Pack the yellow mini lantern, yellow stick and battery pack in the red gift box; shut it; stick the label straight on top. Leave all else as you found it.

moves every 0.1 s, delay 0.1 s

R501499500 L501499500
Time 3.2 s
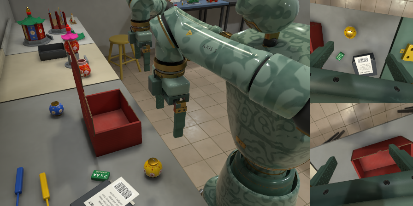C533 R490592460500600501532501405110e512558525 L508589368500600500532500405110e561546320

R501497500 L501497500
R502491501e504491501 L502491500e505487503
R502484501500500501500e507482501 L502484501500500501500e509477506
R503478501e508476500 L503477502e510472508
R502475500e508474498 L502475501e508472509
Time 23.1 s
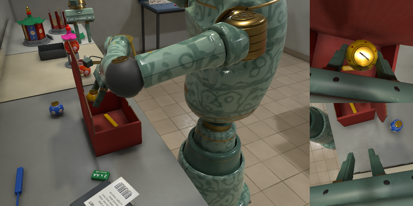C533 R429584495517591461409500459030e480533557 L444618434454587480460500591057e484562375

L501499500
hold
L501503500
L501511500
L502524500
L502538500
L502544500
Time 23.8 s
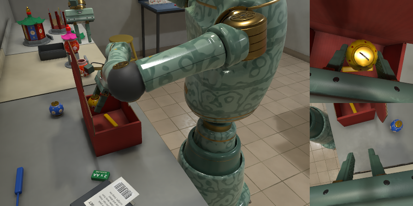C533 R429584495517591461409500459030e480533557 L444626433454587479460501591057e484565375

L502542500
L502533500
L502522500
L501512500501501500516
hold
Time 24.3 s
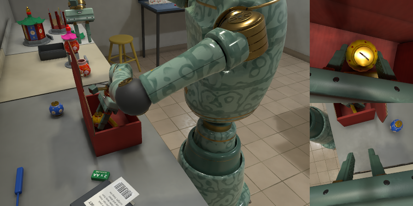C533 R429584495517591461409500459030e480533557 L445644433454587480460500592057e488577377

L500501500
hold
L501495500
L501487500
L500474500
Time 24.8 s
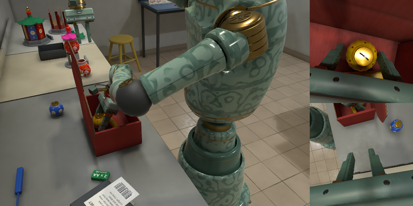C533 R429584495517591461409500459030e480533557 L445644433454587480460500592073e488577377

L500459500
L506451493499499500500
L516452481498499501500
L525462468498501501500
L531476458498503500500
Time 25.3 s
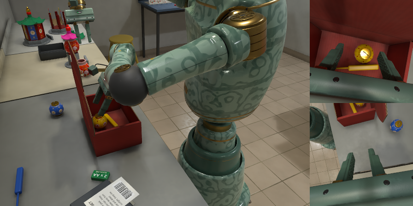C533 R429584495517591461409500459030e480533557 L449621428453586479460500592073e486565371

L533488451499505498478
L531494447500509494500
L526498445502515491500
L520502443504520489500
L514505442504522488500
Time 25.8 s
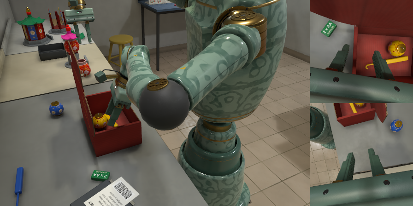C533 R429584495517591461409500459030e480533557 L464616402459590489478501598051e505559342

L509508442503523489500
L503516447501521491500
L497527456499516494500
L494529471498510496500
L494524486498505498500
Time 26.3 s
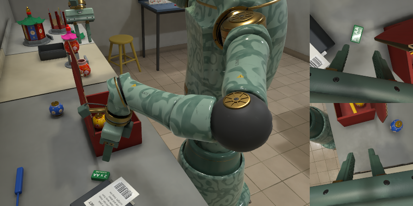C533 R429583495517591461409500459030e480533557 L466626374474596505513499599051e533556326

L496515497
hold
hold
hold
hold
hold
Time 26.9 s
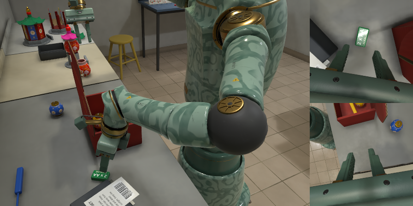C533 R429583495517591461409500459030e480533557 L465631372475597504515500599051e532558326

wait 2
L500505500
L499511501
L498520501500501500500
L496527501500501501500
L495528501
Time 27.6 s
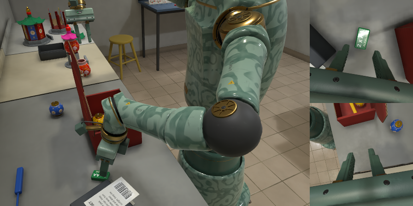C533 R429584495517591461409500459030e480533557 L464638373475597504516500599051e531560327

L495524501
L496518501
L497513501500500500473
L499506500
hold
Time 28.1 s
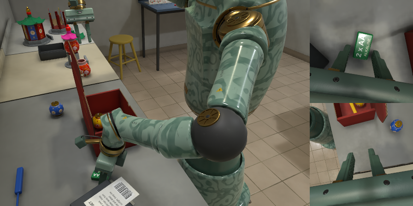C533 R429583495517591461409500459030e480533557 L462648373474597504516500599031e527566330

hold
L500500501
L500494501501500500492
L502485500
L509471497502497499500
L518463494504492498500
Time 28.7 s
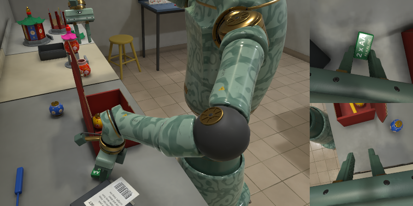C533 R429584495517591461409500459030e480533557 L462645373474597505516499599029e528565329

L530469495507484497500
L536479500509476496500
L528481513506471496500
L514479526501469497500
L499476537497469499500e460503512
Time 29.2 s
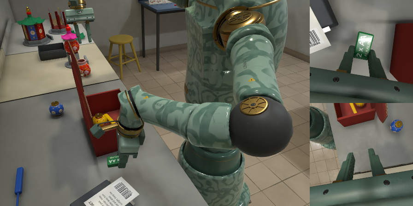C533 R429583495517591461409500459030e480533557 L476630375477597506477489597029e540557324

L489474543495470501500
L482474546494471502500
L479477547494472502500
L476481548496472501500
L475486548497472500500
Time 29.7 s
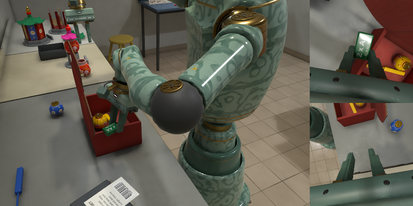C533 R429584495517591461409500459030e480533557 L468617399477596484430495571029e510557338

L475497545499473498500
L477507539501476496500
L485513526502484497500
L493514512502492499500
L499509503
